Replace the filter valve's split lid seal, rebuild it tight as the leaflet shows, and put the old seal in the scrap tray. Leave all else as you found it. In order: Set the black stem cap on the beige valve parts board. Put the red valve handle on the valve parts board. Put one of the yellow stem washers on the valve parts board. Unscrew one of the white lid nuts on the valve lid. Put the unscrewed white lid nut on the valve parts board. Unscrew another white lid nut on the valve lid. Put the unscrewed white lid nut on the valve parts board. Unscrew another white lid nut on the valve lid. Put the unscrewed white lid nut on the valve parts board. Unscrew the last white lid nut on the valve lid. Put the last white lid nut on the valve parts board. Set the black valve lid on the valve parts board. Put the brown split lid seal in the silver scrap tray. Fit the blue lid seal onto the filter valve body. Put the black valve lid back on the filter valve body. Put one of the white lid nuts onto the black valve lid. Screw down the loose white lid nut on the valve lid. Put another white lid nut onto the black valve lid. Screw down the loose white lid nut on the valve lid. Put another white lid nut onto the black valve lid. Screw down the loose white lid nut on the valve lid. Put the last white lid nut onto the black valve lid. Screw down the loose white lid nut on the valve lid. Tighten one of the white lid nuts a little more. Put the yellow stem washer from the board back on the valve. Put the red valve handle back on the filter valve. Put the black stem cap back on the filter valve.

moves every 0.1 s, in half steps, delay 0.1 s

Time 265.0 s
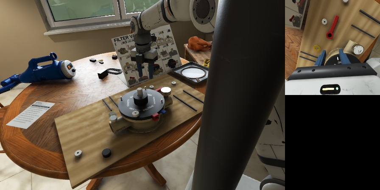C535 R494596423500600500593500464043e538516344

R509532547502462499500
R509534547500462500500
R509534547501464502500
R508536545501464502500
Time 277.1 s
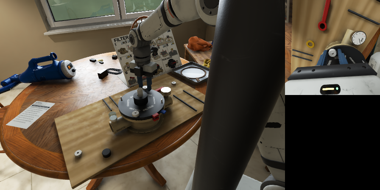C535 R492602406500600500594500465034e539509333

R502500499500388500500
R500500500500390500500
R500500500500390500500
R500500500502390499500
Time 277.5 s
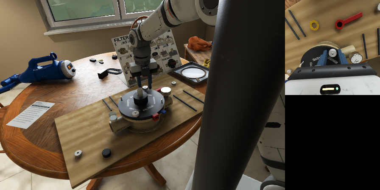C535 R492602406500600500583500556034e539509334

R500498500503390501500
R500500500501390502500
R500500500500390500500
R500500500502390499500
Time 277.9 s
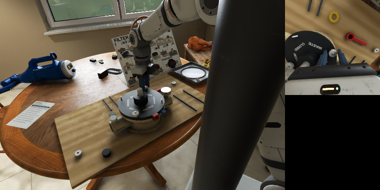C535 R492602406500600500525500597034e539509334

R500500500502390499500
R500500500500390500500
R500500500500390500500
R500498500501390502500
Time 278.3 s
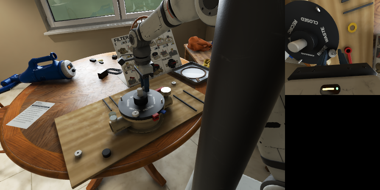C535 R492602406500600500437500577034e538509334

R500498500501390502500
R500500500502390499500
R500500500502388499500
R500500500500388500500
